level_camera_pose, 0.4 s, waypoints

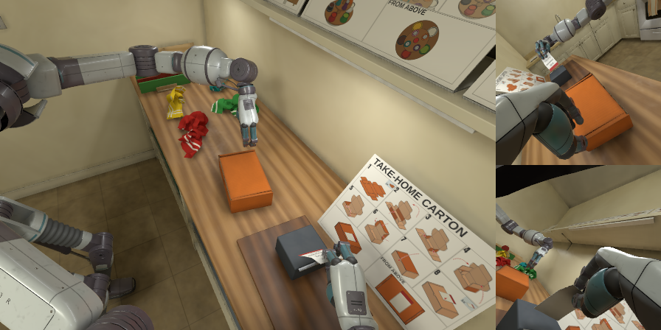R 208 611 300, 5 59 80, 3 -81 59, 0, tips 22 49 152, 30 64 154, 5 68 153. L 4 663 812, 0 100 -1, -26 1 97, 24, tips 22 -36 153, 30 -80 155, 6 -80 155. Base. Camera 1659, 1 70 71, 100 -2 0
R552653325505559580503419559000t500500500i500500500m500500500 L501666453500600499474501597024t500500500i500500500m500500500 B500500500

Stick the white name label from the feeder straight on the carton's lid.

R552652325505559581503419559000t500508497i499494498m501498499
